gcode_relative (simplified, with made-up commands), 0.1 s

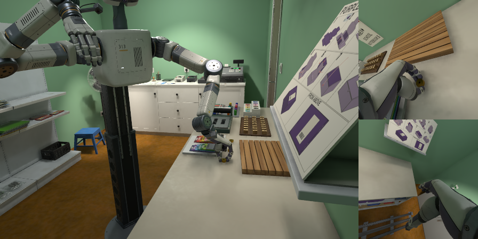R 456 -326 524, 0 0 -100, 100 0 0, 96, tips 15 -12 123, 21 106 124, 4 106 125, -13 107 122, -28 104 102. L 537 228 16, 0 0 -100, -43 -90 0, 19, tips 15 -30 124, 23 -64 125, 6 -64 125, -10 -40 60, -21 -40 55. Base. Camera 1233 -605 559, -74 60 -29, 64 77 -5

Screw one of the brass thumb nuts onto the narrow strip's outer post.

T2 G91 G1 X0.0 Y0.0 Z10.0 A0.0 B0.0 C0.0 S3.9
